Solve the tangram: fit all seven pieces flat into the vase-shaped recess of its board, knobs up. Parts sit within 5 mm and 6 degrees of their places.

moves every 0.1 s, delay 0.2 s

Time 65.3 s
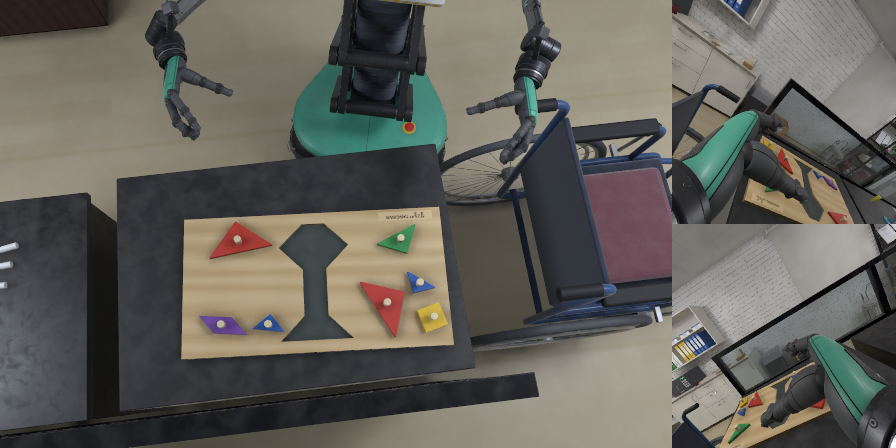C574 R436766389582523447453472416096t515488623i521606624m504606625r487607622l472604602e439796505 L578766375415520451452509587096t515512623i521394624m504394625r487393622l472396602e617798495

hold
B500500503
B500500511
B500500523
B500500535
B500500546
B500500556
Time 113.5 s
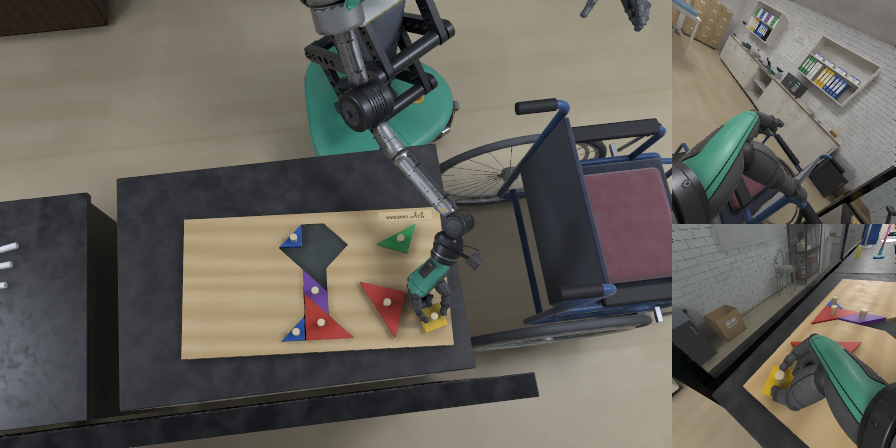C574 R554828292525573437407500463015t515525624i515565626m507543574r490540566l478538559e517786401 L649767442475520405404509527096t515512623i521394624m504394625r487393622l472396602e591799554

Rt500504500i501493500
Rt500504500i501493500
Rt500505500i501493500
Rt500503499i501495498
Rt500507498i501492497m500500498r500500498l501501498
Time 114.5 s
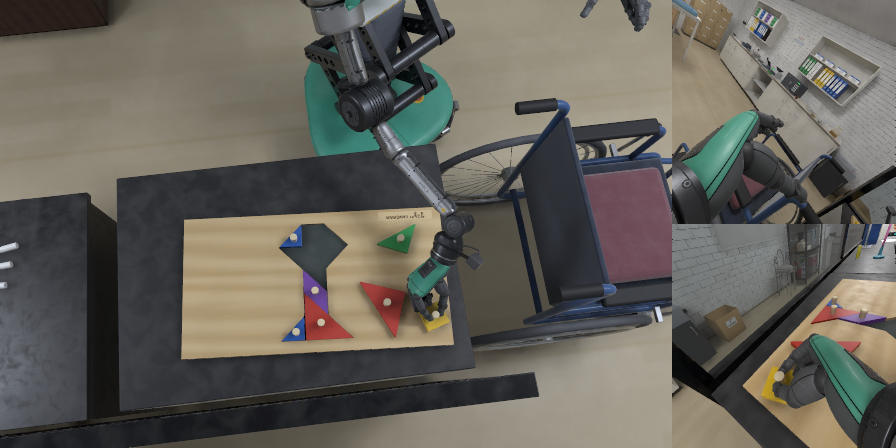C574 R554827292525573437407500463004t515530624i516555626m507544571r490540563l479540557e517786401 L649767442475520405404509527096t515512623i521394624m504394625r487393622l472396602e591799554

R472473520500504500500r500501498
R464477526500505500500t501507499i500493498e469519516
R459486529500506500500i501492497r500501499
R458494530500506500500t501508498i501491497m500501498r500501498l500500499
R457500530500506500500t502509498i502491497
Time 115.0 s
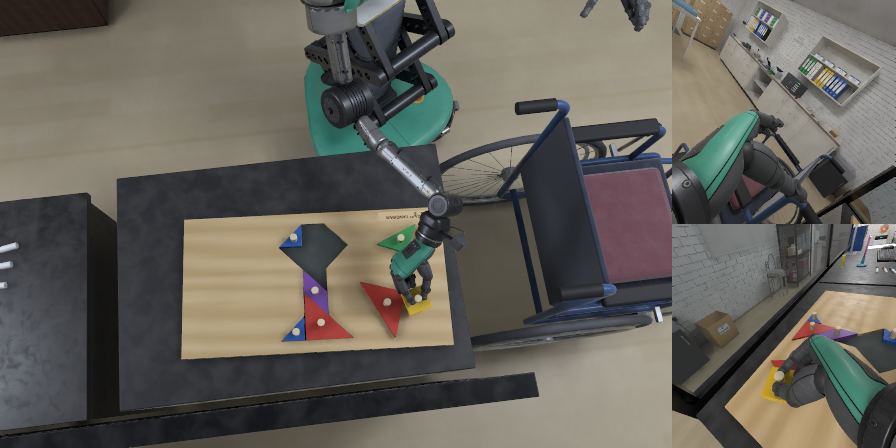C574 R541815301521573435405500469005t515530625i516556626m507544568r490541560l479541554e507794407 L649766442475520405404509527096t515512623i521394624m504394625r487393622l472396602e591799554

R457501530500506500500t502511497i502491497m500500497r500501498l500501498
R457501530500506500500m500500497r500501498e468511525
R457501530500506500500i501491497l500501498e469509525
R457500530500507500500t502510498m500501498r499501498e470507526
R457501530500507500500
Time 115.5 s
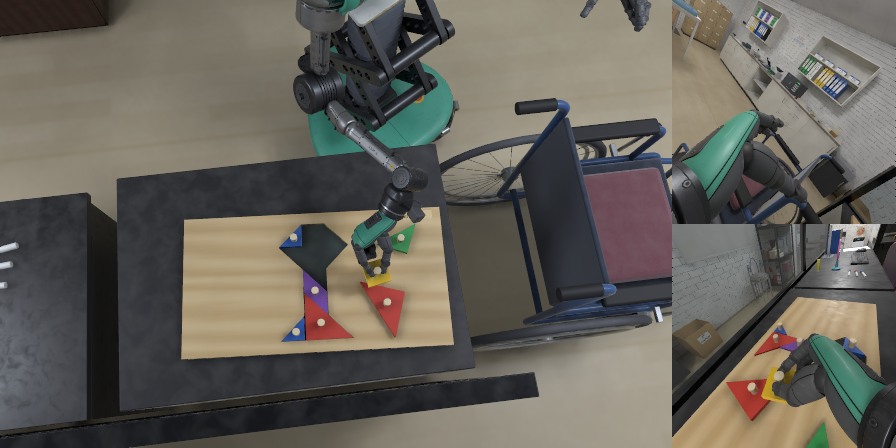C574 R521814315516573433403500477004t515530625i517555626m507544565r490542558l478541552e491802419 L649767442475520405404509527096t515512623i521394624m504394625r487393622l472396602e591799554

R457501529500506500500
R457504529500506500500
R459510528500506501500e476500533
R462517527500506501500e478498532
R470521521500505500500t500508497i501492497e484497528
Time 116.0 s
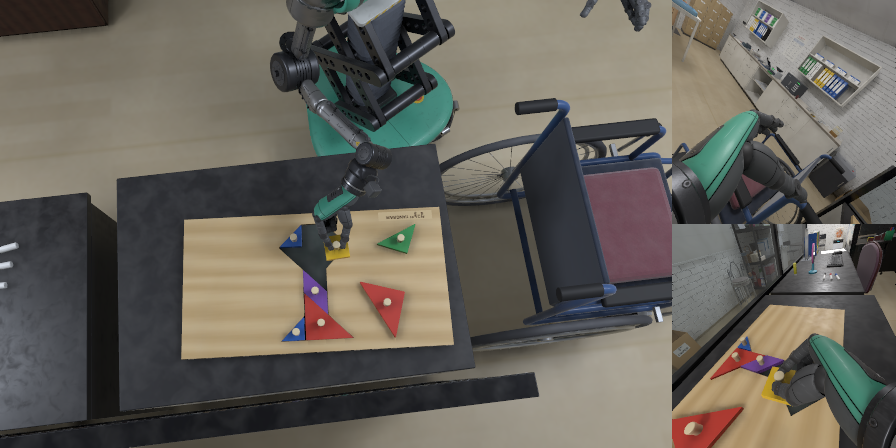C574 R497815331508573432401500489004t516531625i516555626m507545563r490543556l478542551e476804435 L649767443475520405404509527096t515512623i521394624m504394625r487393622l472396602e591799554

R478521515500503500500t500505498i501494498m500499501r500500501l501500501
R488516508500502500500i501495498m500499503r500499502l501499502
R495510504m500499504r500499503
Rt501506499l500499502
R500501500
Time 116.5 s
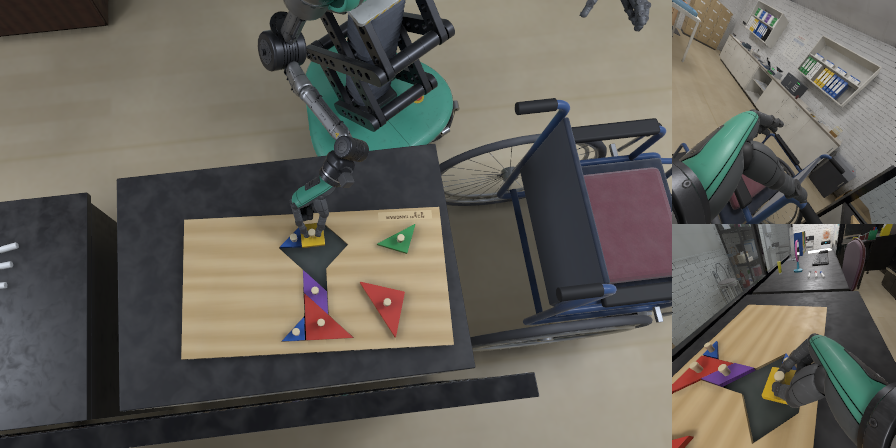C574 R484824340504572431400500495005t515530624i516555626m507544565r490542558l479541552e469803448 L649766443475520405404509527096t515512623i521394624m504394625r487393622l472396602e591799554

hold
hold
R501500501500501501500
R502501502499502501500m500500501r500499501l501500501
R503502502498503501500
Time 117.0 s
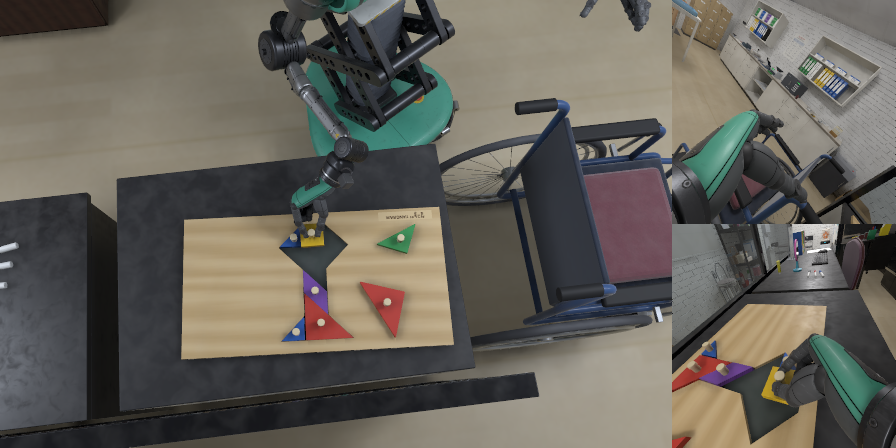C574 R484825340503573431400500495005t516530625i516555626m507544567r490542559l478541554e469803448 L649767443475520405404509527096t515512623i521394624m504394625r487393622l472396602e591799554

R503502502498503501500
R502502501
R501503501
R500504500
R500505500
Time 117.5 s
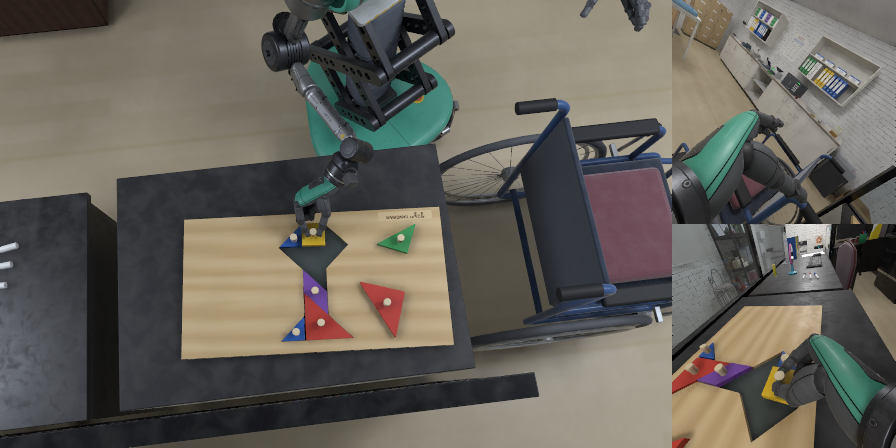C574 R485826341499571430400498499005t516530625i516555626m507544568r490541560l479540555e471804448 L649767443475520405404509527096t515512623i521394624m504394625r487393622l472396602e591799554

R500507500
R499507501
R499506502
R498503502500501500500
hold
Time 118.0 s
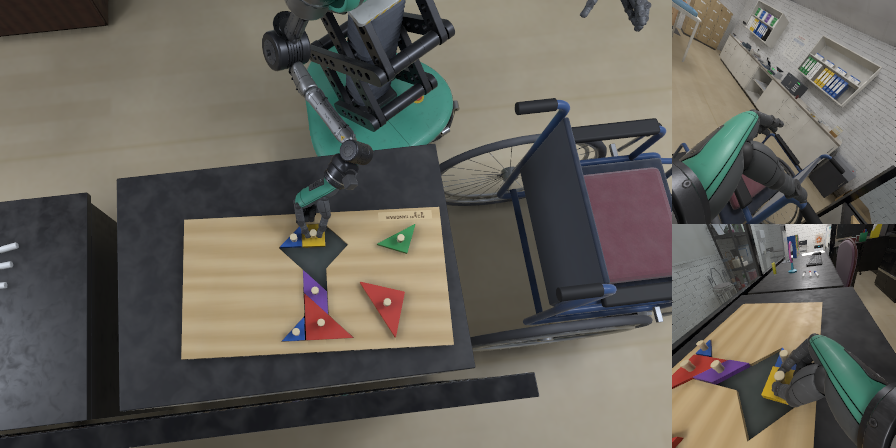C574 R485829341499571430400498499005t516530625i516555626m507544568r490541560l479540555e471804449 L649767442475520405404509527096t515512623i521394624m504394625r487393622l472396602e591799554

hold
hold
Rt500503499i500497499
Rt500501500i500499500
Rt500499500i500501500
Rt500498500i500502500
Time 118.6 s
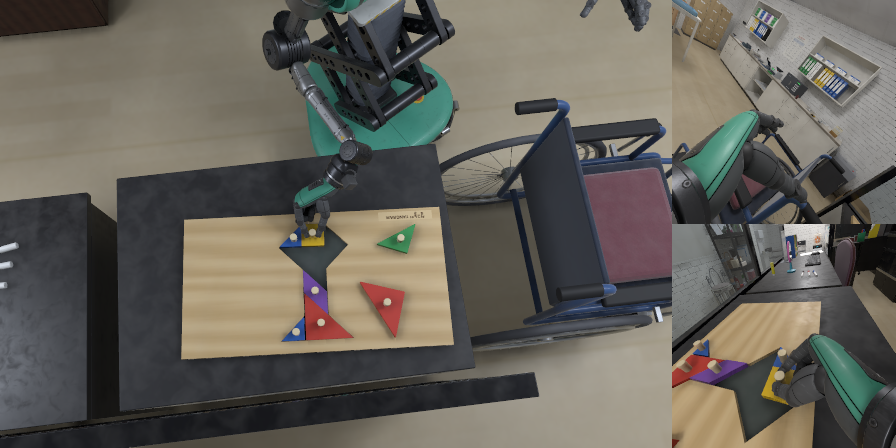C574 R485830341499571430400498500005t516530624i516556626m507544568r490541560l479540555e471804449 L649767443475520405404509527096t515512623i521394624m504394625r487393622l472396602e591799554

Rt500498500i500502500
Rt500497500i500503500
Rt500492500i499511500m500500502r500500502l500500502
Rt500488500i499516500
Rt500488500i499516500m500501503r500500503
Rt500494500m500500502l500500502
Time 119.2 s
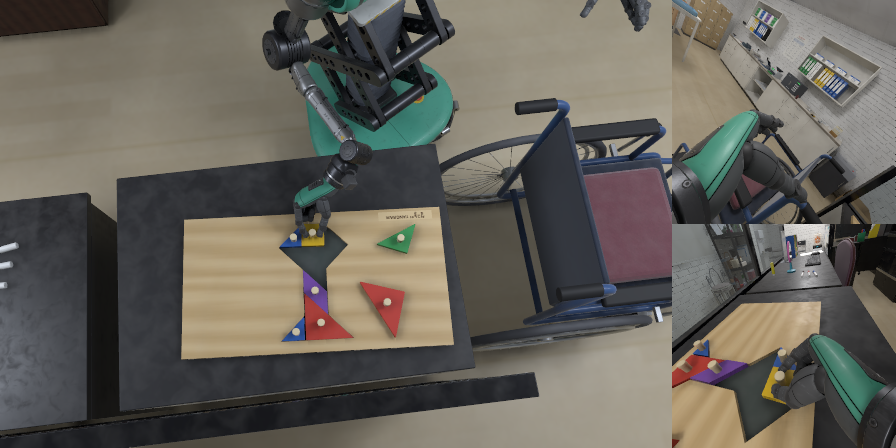C574 R485830341499571430400498500012t515526625i516560626m507544568r490541561l478540555e471804449 L649767443475520405404509527096t515512623i521394624m504394625r487393622l472396602e591799554

Rt500499500m499499504r500500502
Rr500500502
hold
Rm500500501l501499501
R501497500r500499501
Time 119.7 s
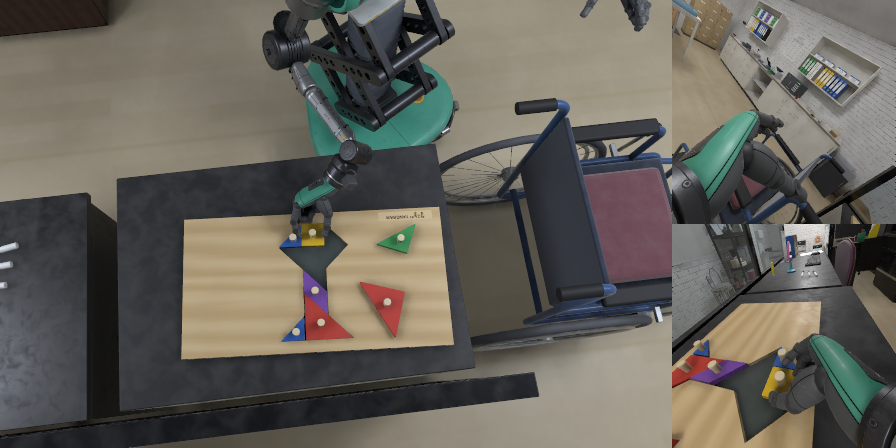C574 R485830341499571430400498500029t515516625i515576626m506543574r490541565l478540558e471804449 L649767443475520405404509527096t515512623i521394624m504394625r487393622l472396602e591799554

R502492500
R510484500500497500500e498499495
R522475499501494500500e500500491
R536474498501491500500e505501487
R547479497501488500500e510503485
R554488497502486500500e513503484
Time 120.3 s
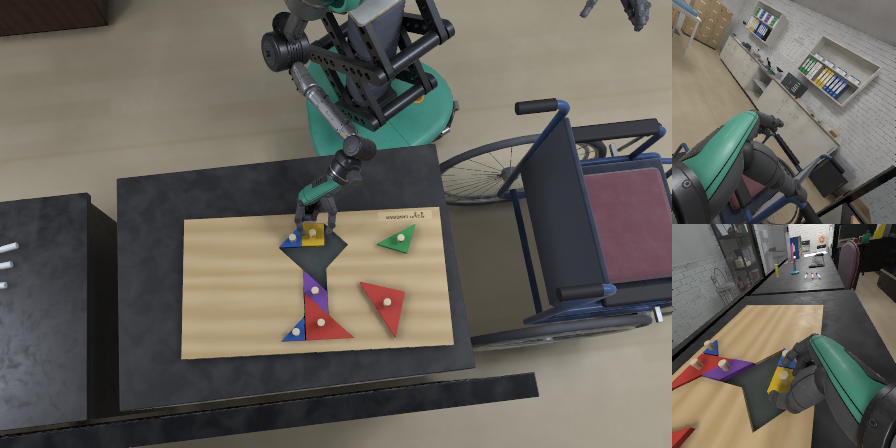C574 R489824341502571430400498496029t515517625i515577626m506543574r490540566l479539559e471804448 L649767443475520405404509527096t515512623i521394624m504394625r487393622l472396602e591799554

R556495497502485500500e515503484
R557498497502485500500e517503484
R556500497502485500500e518502484
R551500497501486500500
R543503497501488500500
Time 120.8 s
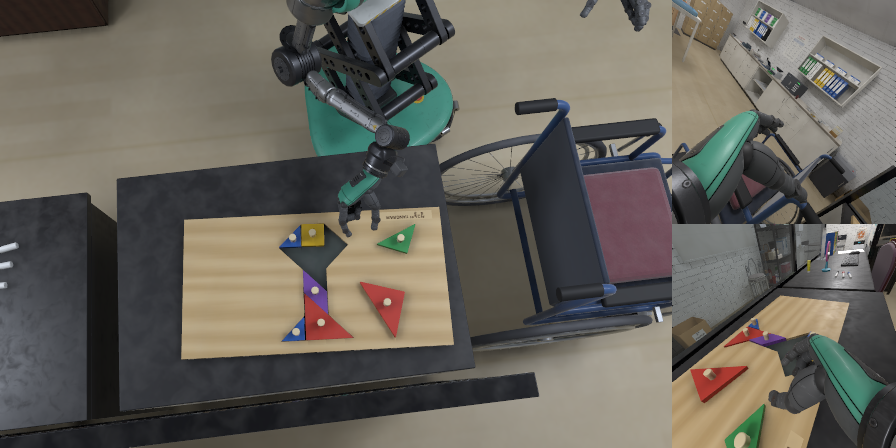C574 R517818340518574435404498472029t515517625i515577626m506543574r490540566l479539559e478806439 L649767443475520405404509527096t515512623i521394624m504394625r487393622l472396602e591799554

R531505498501492500500
R517504499501495500500
R506502500
R501501500
R500500500
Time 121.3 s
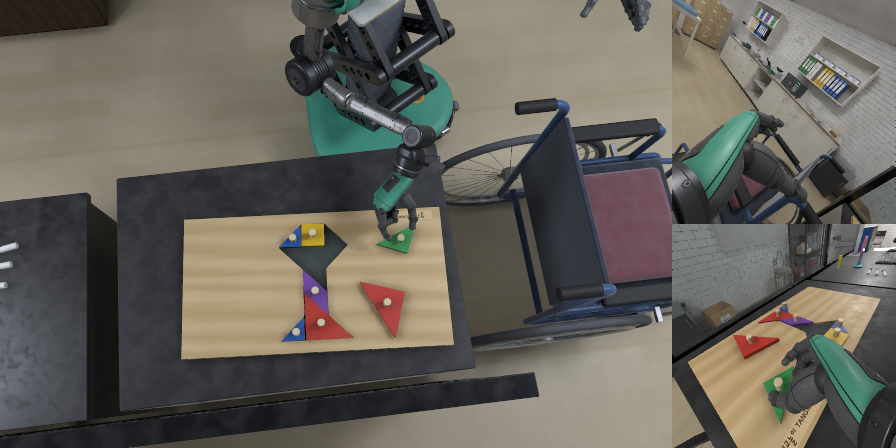C574 R537820339528575440410499456029t515517625i515577626m506543574r490540566l479539559e486806434 L649767442475520405404509527096t515512623i521394624m504394625r487393622l472396602e591799554

hold
hold
R500504498t500506500i500493500
R499509496500500499500
R499513496i500493500
R500514497500499499500t500505500i500492500
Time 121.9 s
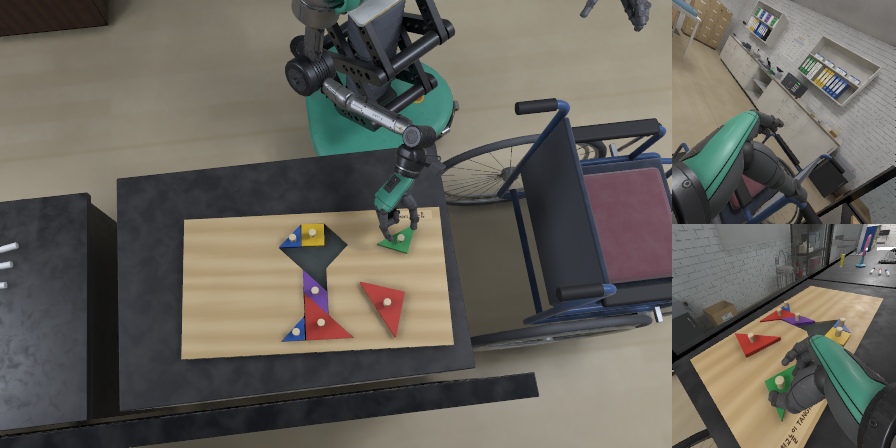C574 R537821339529575441411499455027t515517625i515576626m506543574r490540566l479539559e486806434 L649767443475520405404509527096t515512623i521394624m504394625r487393622l472396602e591799554

R500513499t500505500i500493500
R500509500t500505500i500492500
R499505500t500505499i501492499
R500502500t500505499i501492499
Rt500505500i501493500
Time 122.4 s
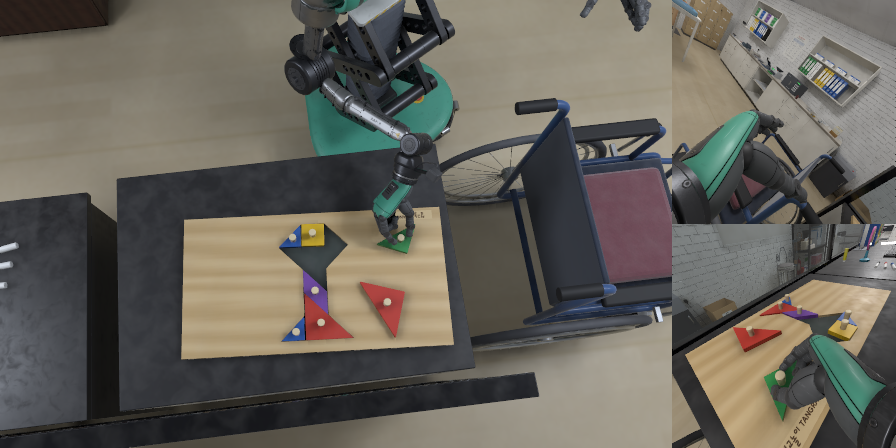C574 R537827337530575441411500455013t515526625i515564626m506543574r490540566l479539559e485806436 L649767443475520405404509527096t515512623i521394624m504394625r487393622l472396602e591799554

Ri500495500
Rt500502500i500497499
Rt500504498i501495497m500500497r500500497l500500498
Rt500505498
Rt500509498i501492498m500500497r500500497l501500497
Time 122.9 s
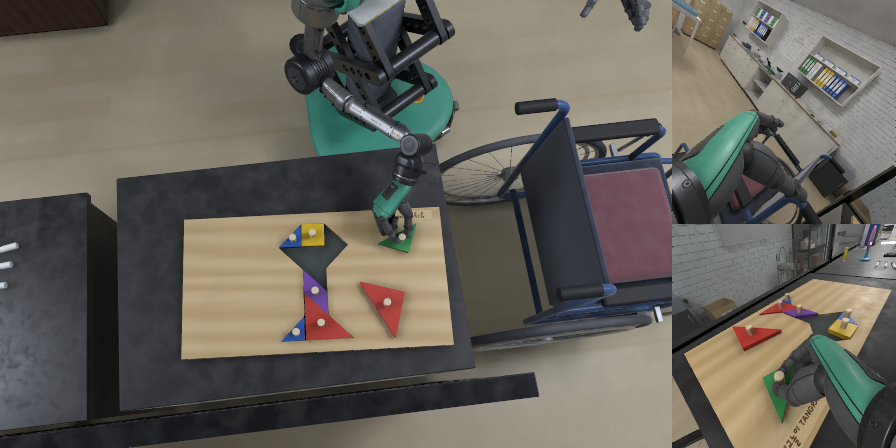C574 R537828337530575441411500455005t515530625i516556626m506543574r490540566l479539559e485806436 L649767443475520405404509527096t515512623i521394624m504394625r487393622l472396602e591799554

Rm500500497r500500497
R499496500m500500497l501501498
R497492500500498500500m500500497r500500497l500500498e493498497
R492488499500494500500t501508498m500500497r500501498l500500498
R486487498500490500500
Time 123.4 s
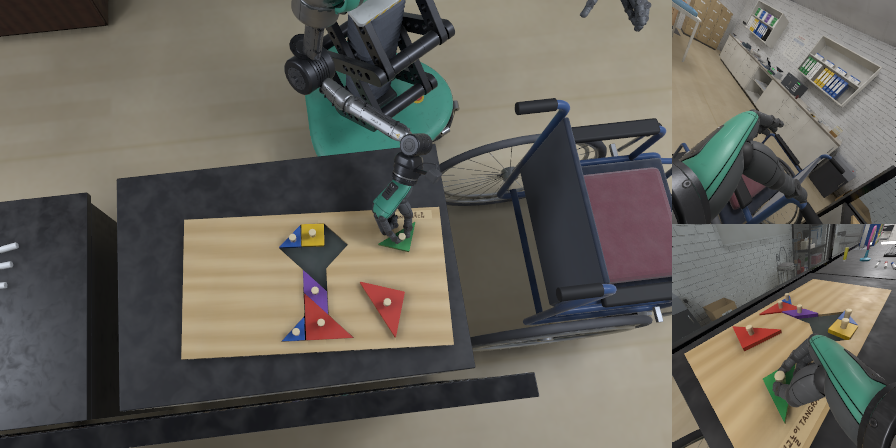C574 R537828337530575441411500455004t515531624i516556626m506543570r490540562l479539556e485806436 L649767443475520405404509527096t515512623i521394624m504394625r487393622l472396602e591799554

R481491497500486500500
R477496497500483500500m500501498r500501498l500501499
R475499497500482500500
R475500497500481500500
R476500496500481500500
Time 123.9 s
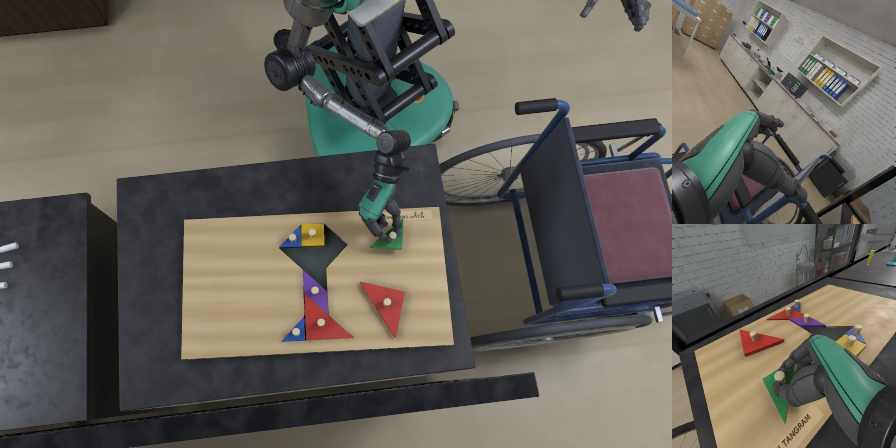C574 R530823336541575448421500438004t515531624i516556626m506544566r490541559l479540554e471803437 L649767443475520405404509527096t515512623i521394624m504394625r487393622l472396602e591799554

R476500496500481500500t502508498r500501500e456471500
R475500496501481500500
R475500496501481500500t502509498i502491497
R475500496500482500500r500500499l500501499
R475501497500482500500
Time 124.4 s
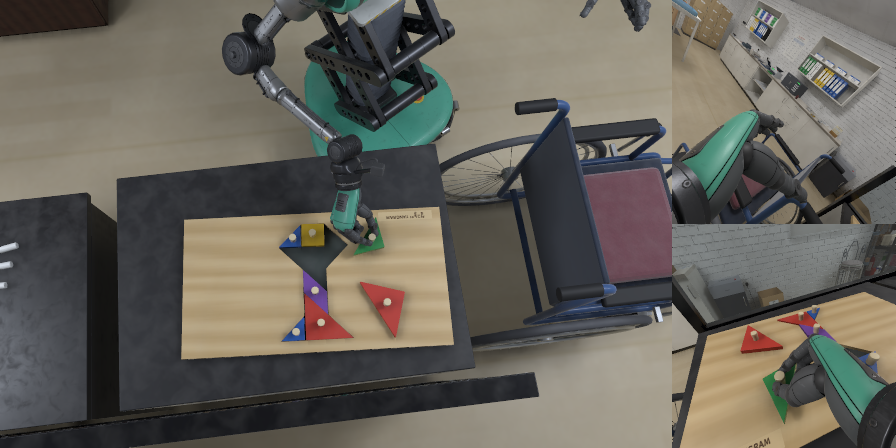C574 R518823335556575465447500415005t515531624i516556626m506545565r490542558l478541553e449790438 L649767443475520405404509527096t515512623i521394624m504394625r487393622l472396602e591799554

R475501497501481500500
R476500496501481500500m500500499
R480500496500484500500t501510498r499501499
R484500498501487500500i501490497m500500498l500500499e490451477
R486500499501489500500e496453476
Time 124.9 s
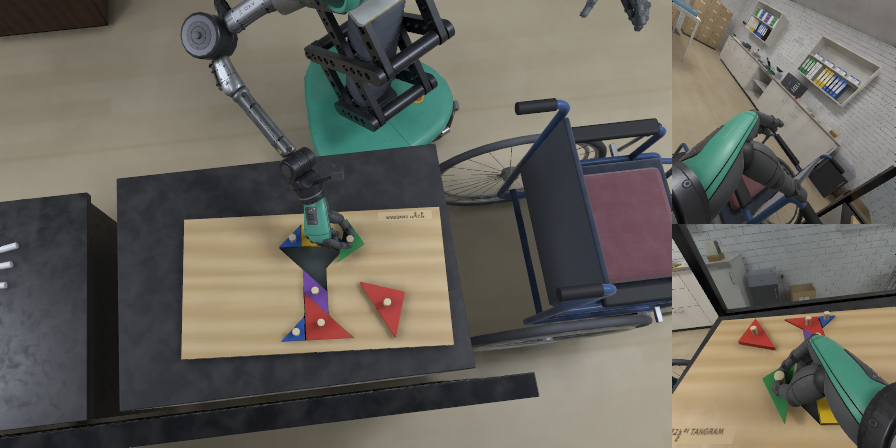C574 R505823334564575486478501403004t515531624i517556626m506545565r490542557l478542552e432765431 L649766443475520405404509527096t515512623i521394624m504394625r487393622l472396602e591799554

R489501498501492500500e501468479
R491504497500494500500r500500499e502489490
R491504497500495500500e501510502
R493504499500495499500e500519509
R497503501500496499500e501519508
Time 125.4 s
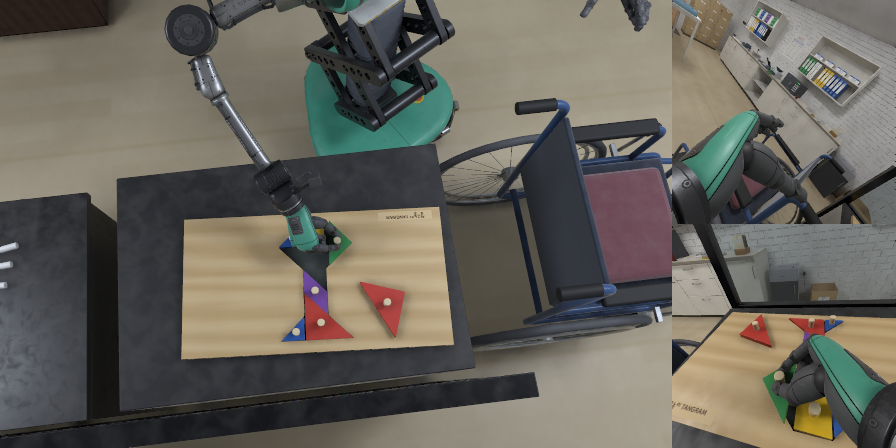C574 R499823332565576498496501400004t515531625i516556626m506545563r490543556l478542551e430747421 L649767443475520405404509527096t515512623i521394624m504394625r487393622l472396602e591799554

R499503501500497500500
hold
hold
R500500500
hold
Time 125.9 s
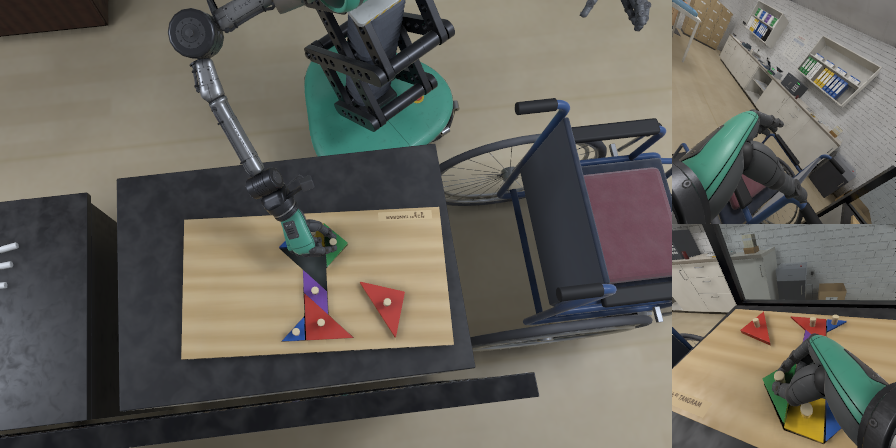C574 R497825332566575502502501400004t515531625i516556626m506545563r490543556l478542551e431753424 L649766443475520405404509527096t515512623i521394624m504394625r487393622l472396602e591799554

hold
R499500501499501498500
R499500502499503497500e499509510
R498500502499503497500
R499500502499502498500
R499502501
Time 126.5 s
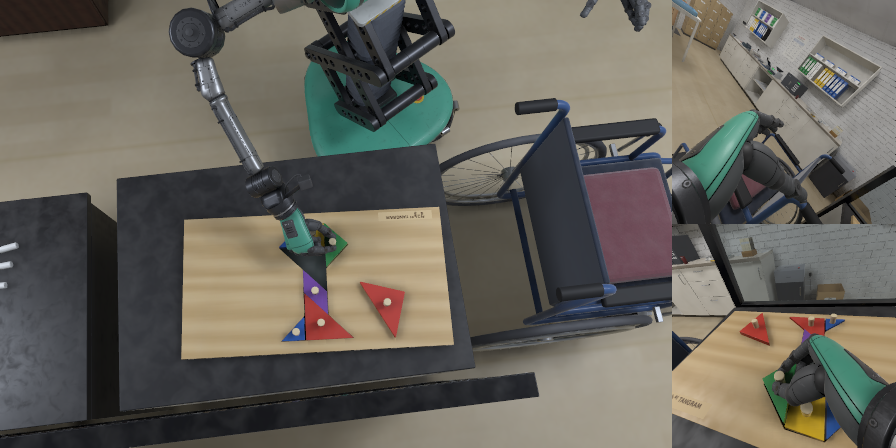C574 R497825332568573499499500400004t515531625i516556626m506545563r490543556l478542551e430755426 L649766442475520405404509527096t515512623i521394624m504394625r487393622l472396602e591799554

R500503500t502510497
R500504499
R500506500
R501507501
R501507500
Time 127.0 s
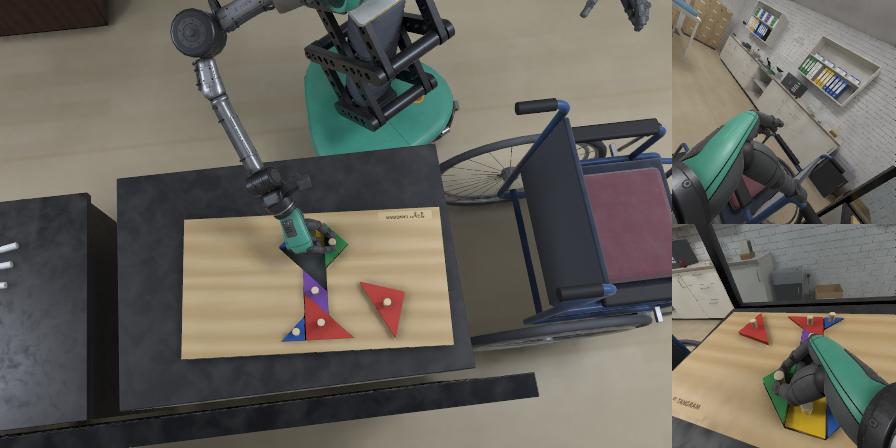C574 R496826333569573498498499400004t516531625i516556626m506545563r490543556l478542551e431758427 L649767442475520405404509527096t515512623i521394624m504394625r487393622l472396602e591799554

R501505500
R501502500500499500500
hold
hold
hold
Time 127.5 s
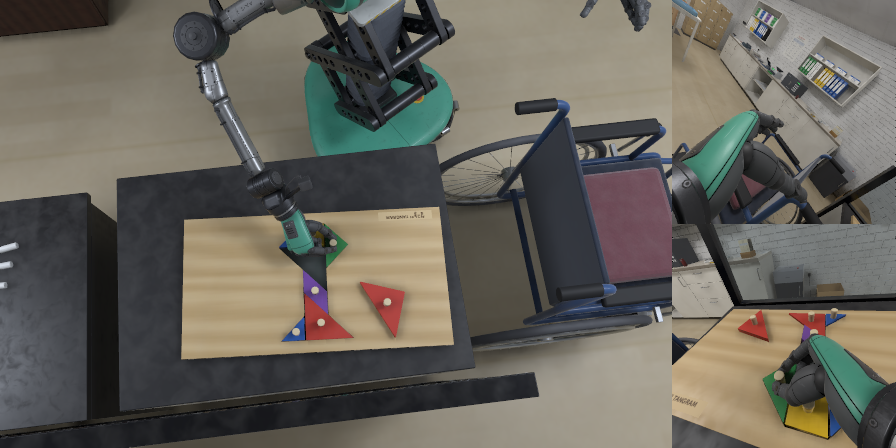C574 R497829333569573499499499400004t516531625i516556626m506545563r490543556l478542551e432760427 L649767442475520405404509527096t515512623i521394624m504394625r487393622l472396602e591799554

Rt501506499i501494498
Rt500502500i500498500
Rt500499500i500501500
Rt500499500i500501500
Rt500498499i500502499
Rt500498500i499503500
Rt500494499i499509499m500500502r500499502l500500501
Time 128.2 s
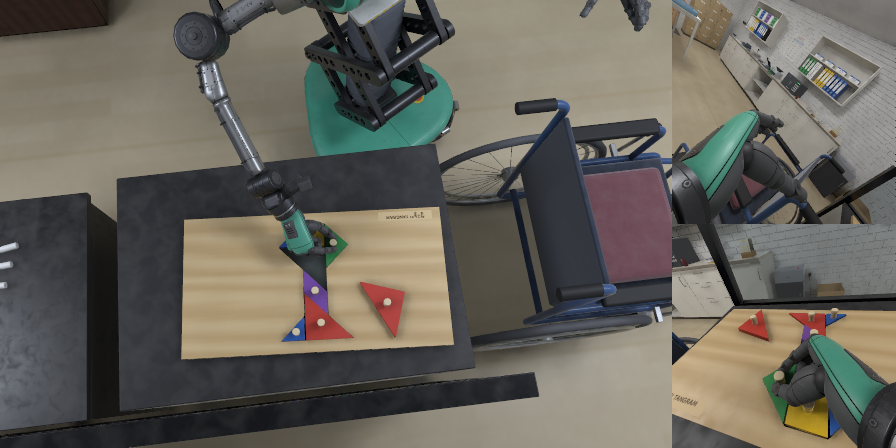C574 R497829333569573499499500400007t515529625i516557627m506545563r490543556l478542551e432760427 L649767443475520405404509527096t515512623i521394624m504394625r487393622l472396602e591799554

Rt500490500i499514500m500499505r501497503l501497503
Rt500486500i499517499m500499504r500498506l501498505
Rt500491500m500499507r500499504l501499503
Rt500496500m500500506r500500503l500500502
Rt500501500i500502500m500500506r500500502l500501503
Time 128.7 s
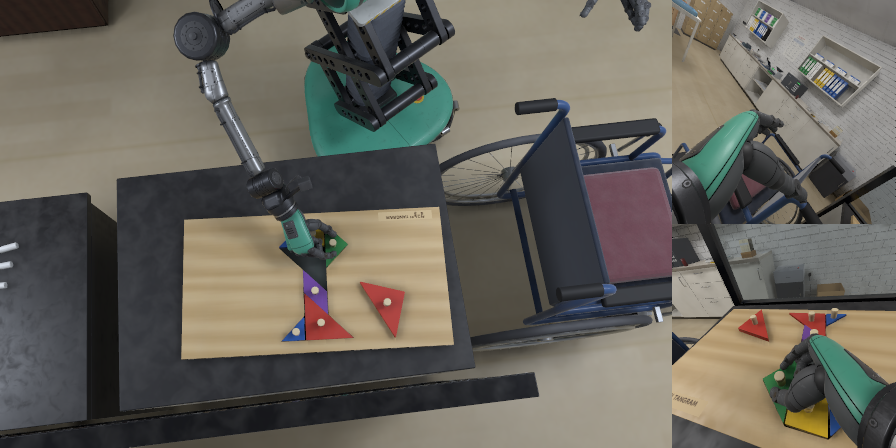C574 R497829333569573499499500400023t515520624i515571626m506544567r490540559l478539554e432760427 L649767443475520405404509527096t515512623i521394624m504394625r487393622l472396602e591799554

R500498500r500500502
R500494499r500500502
R502490497500502500500r500500502l500500501
R505485494500504500500r500500502e497481490
R510481490500506500500r500500502e498474485
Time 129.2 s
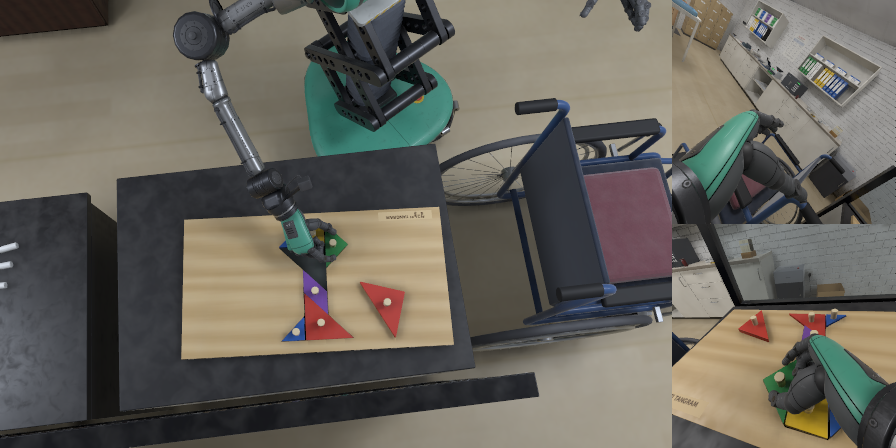C574 R497828333569573499499499400029t515517624i515577625m506543574r490540563l478540558e431760427 L649767442475520405404509527096t515512623i521394624m504394625r487393622l472396602e591799554

R513480488500506500500l501499501e501476482
R517483486500506500500e504492486
R516488484500508500500e506513494
R516489482500509500500e508525498
R515489483500509500500e509525498
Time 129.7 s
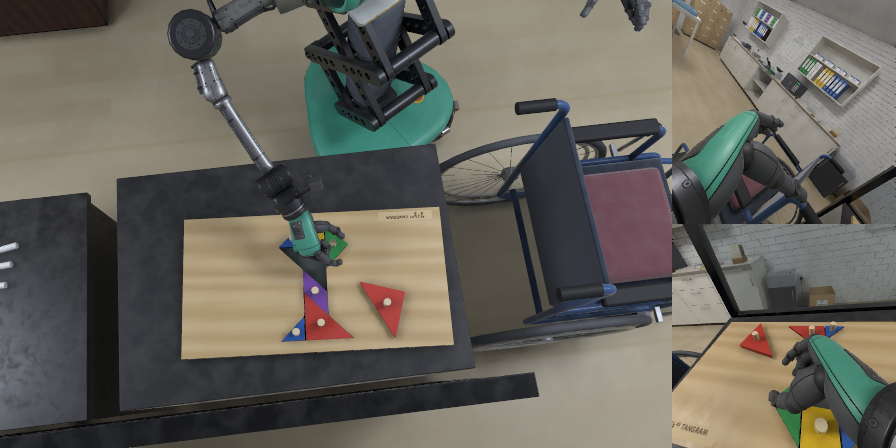C574 R502820327568573493490500400029t515517625i515577625m506543574r490540566l479539559e431750421 L649767443475520405404509527096t515512623i521394624m504394625r487393622l472396602e591799554

R519492480500510500500
R524495475500513500500
R528497470500516500500
R532498467499517500500
R533500466499517500500
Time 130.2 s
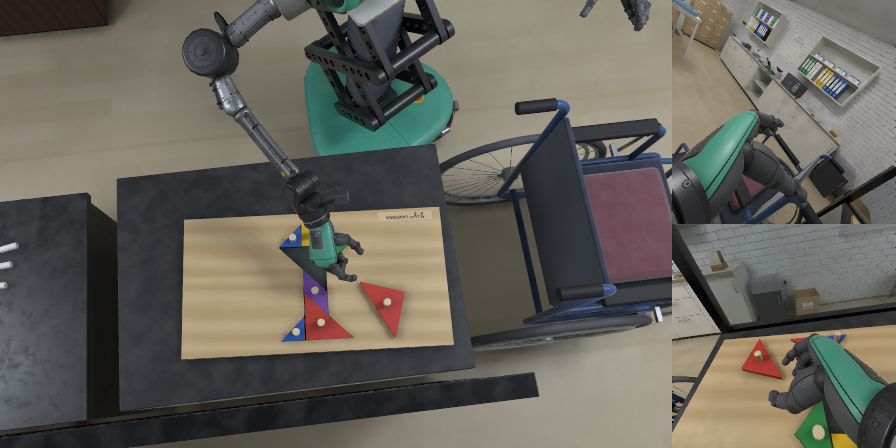C574 R512816317566573481472500404029t515517625i515577625m506543574r490540566l479539559e438764417 L649766443475520405404509527096t515512623i521394624m504394625r487393622l472396602e591799554

R530504470499515500500
R524508477500512500500
R515509487500507500500
R507507494
hold
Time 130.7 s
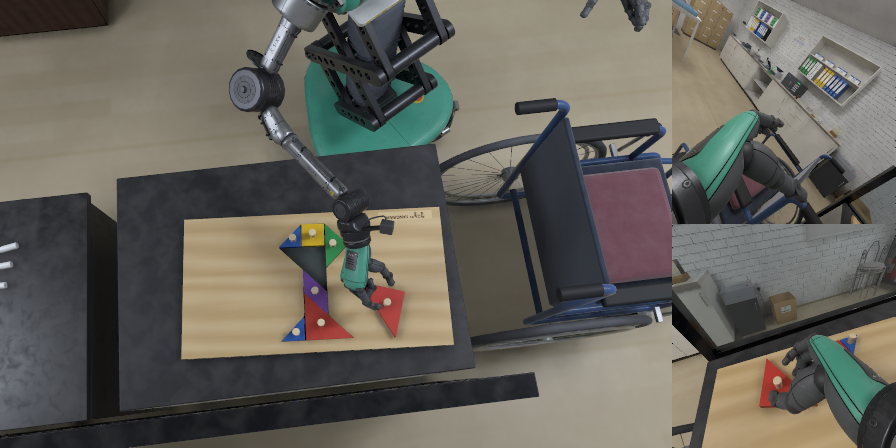C574 R526818301559573464448500415029t515517625i515577625m506543574r490540566l479539559e460782408 L649767442475520405404509527096t515512623i521394624m504394625r487393622l472396602e591799554

hold
hold
hold
R499504500t500505500i500495500
R498509500
R498514499t500505500i500495500e501502501
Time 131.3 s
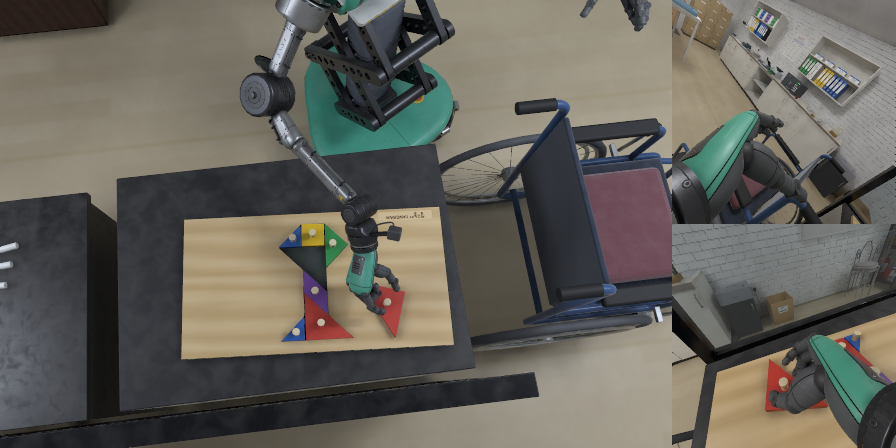C574 R528819299558573463446500416029t515517625i515577625m506543574r490540566l479539559e463784407 L649767443475520405404509527096t515512623i521394624m504394625r487393622l472396602e591799554

R498515499500501499500t500505500i500495500e502503501
R499513499i500495500
R499510501500500500500t500504500i500495500
R500505501t500505500i500495500
Ri500495500
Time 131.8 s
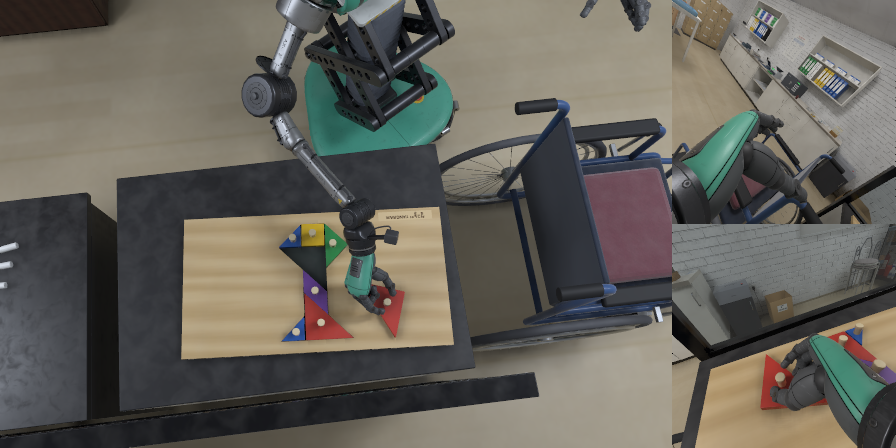C574 R527826299558572462445500416018t515524625i515570625m506543574r490540566l479539559e464786408 L649767442475520405404509527096t515512623i521394624m504394625r487393622l472396602e591799554

Rt499505500i500495500
Rt499505500i500495500
Rt499505500i500495500
Rt500505500i500494500
Rt501505500i501494500
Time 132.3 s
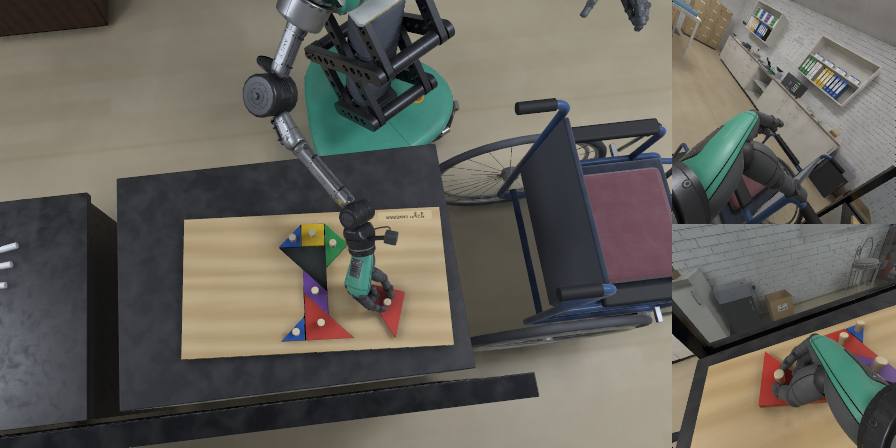C574 R527827299558572463446500416008t515530625i515563626m506543574r490540566l479539559e465786408 L649767442475520405404509527096t515512623i521394624m504394625r487393622l472396602e591799554

Rt501503499i501496499
R500499500t501507497i501493497m500500498r500500498l500500499
R499496500t501509497i501492497m500500497r500500497l500500497
R497490501t500511497i501491497l501500497
R490482505500498500500m500500497r500500497
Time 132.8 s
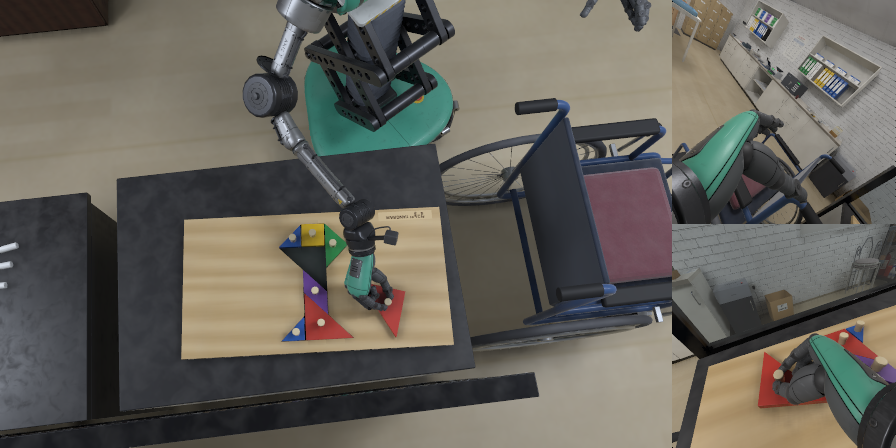C574 R527827299558572463446500416004t515532625i516559626m506544574r490540566l479539559e465786408 L649767442475520405404509527096t515512623i521394624m504394625r487393622l472396602e591799554

R480475510500497500500m500500497r500500497l501501498
R468473516500495500500t501510497i501490497m500500497l500500498
R460477521500493500500i502490497m500500497r500500497l500500498
R457486524500492500500m500500497r500500497l500500498
R456493525501491499500m500500497l500501498
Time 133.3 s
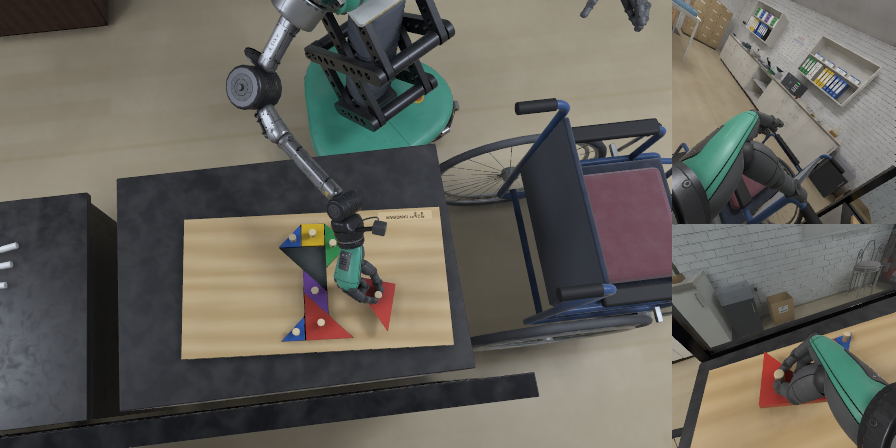C574 R520818303559572464449500414003t514534624i516559626m506544569r490540561l479540555e454779410 L649767442475520405404509527096t515512623i521394624m504394625r487393622l472396602e591799554

R455498525501491499500
R454499524500492500500m500500497r500501498l500501498e472470528
R456501523500493500500e477472526
R459503520500493500500e483478523
R468510516500494500500t502509498m500501499r499501499l500501499e491491518
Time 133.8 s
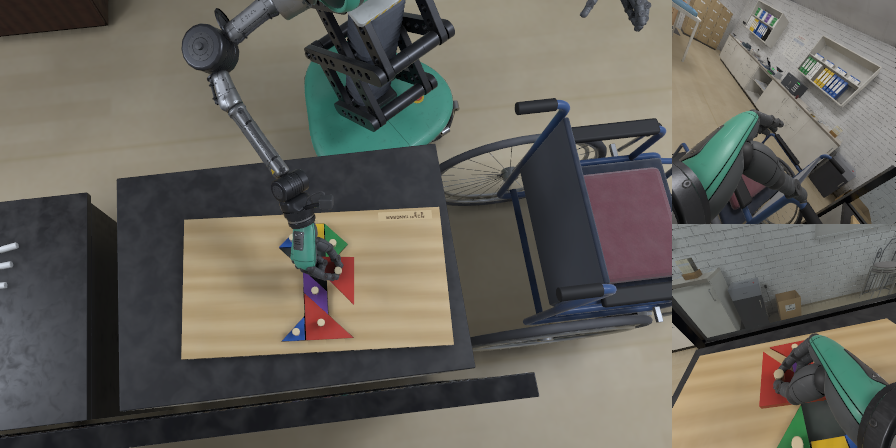C574 R497814316564572474462500408003t514534624i516559626m507544565r490540558l479541552e434763424 L649767442475520405404509527096t515512623i521394624m504394625r487393622l472396602e591799554

R477516511500496500500e496498512
R488520506e501506504
R495521502r500502499e503510502
R500515500e504510499
R500509500e502505499
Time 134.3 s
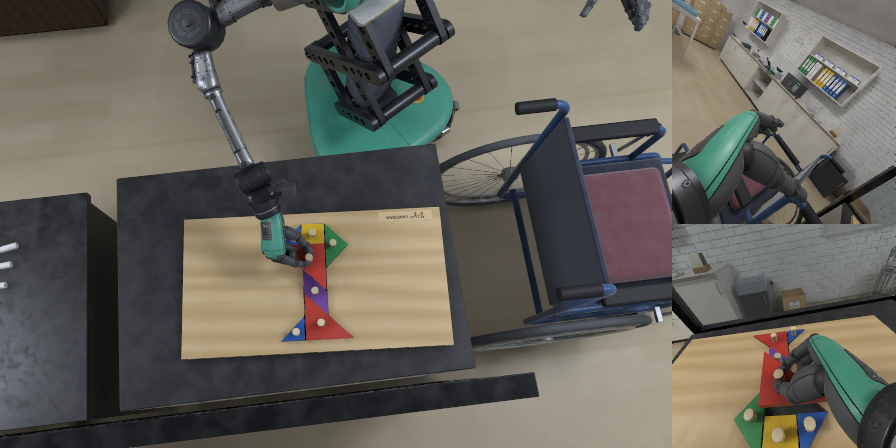C574 R482820323566572479470500405003t515534625i516559626m507545563r490541556l478542551e430758432 L649767443475520405404509527096t515512623i521394624m504394625r487393622l472396602e591799554

Re501502499
R500501501500500500500
hold
hold
R500500500
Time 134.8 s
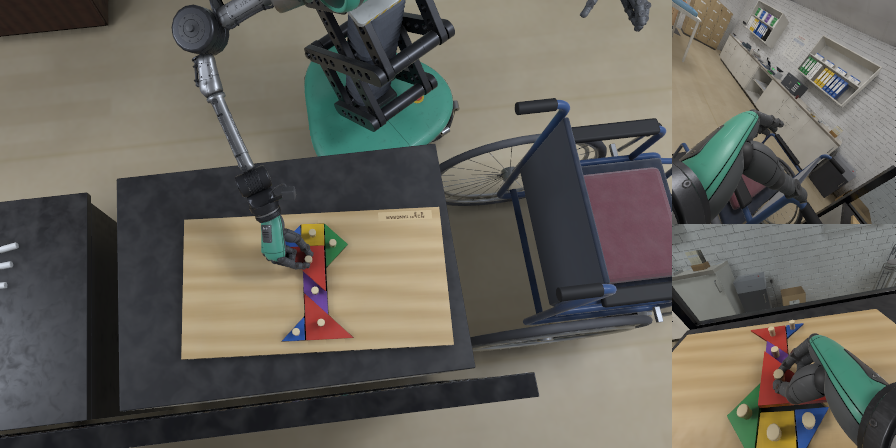C574 R482824323566572479470500405003t515534625i516559626m507545563r490543556l478542551e431761431 L649766442475520405404509527096t515512623i521394624m504394625r487393622l472396602e591799554

R501501501
R501501502
R501500502
R501501501
R501502501
R500504500
